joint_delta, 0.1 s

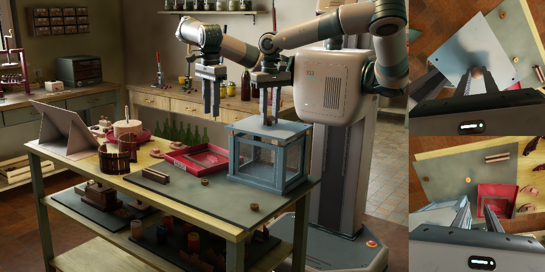R joints 120 36 -107 98 -66 89 -104, 595 -196 255, -1 0 -100, -31 -95 1, 44. L joints 126 12 -110 106 122 -72 145, 498 -20 232, 0 0 -100, 89 -46 0, 32. Torso joints 539. Base. Camera 1662 681 611, -72 -62 -31, -65 76 -1

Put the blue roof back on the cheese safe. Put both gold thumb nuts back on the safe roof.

R443455503428459480357500 L499499499500500501500483 B500500500
